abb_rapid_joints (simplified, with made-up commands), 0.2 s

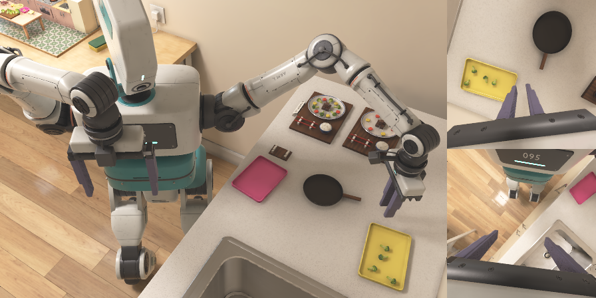R joints 151 3 -114 69 -28 99 -122, 372 5 278, 0 0 -100, 0 100 0, 128. L joints 3 130 -36 78 137 -75 59, 291 659 67, -1 0 -100, -100 -3 1, 25. Torso joints 289. Base. Camera 929 210 991, -68 1 -73, 2 100 0
T_ROB_R: MoveAbsJ [151.1,2.9,-114.4,69.5,-27.7,99.0,-122.2], v10, fine, tool0;
T_ROB_R: g_MoveTo 128.0;
T_ROB_L: MoveAbsJ [3.4,129.5,-36.1,78.3,136.6,-74.8,59.0], v10, fine, tool0;
T_ROB_L: g_MoveTo 24.5;
Set_torso [289.0];
Set_base [0.0,0.0,0.0];

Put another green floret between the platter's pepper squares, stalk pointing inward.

T_ROB_L: MoveAbsJ [-6.8,129.1,-25.8,74.6,138.2,-74.9,63.3], v300, fine, tool0;
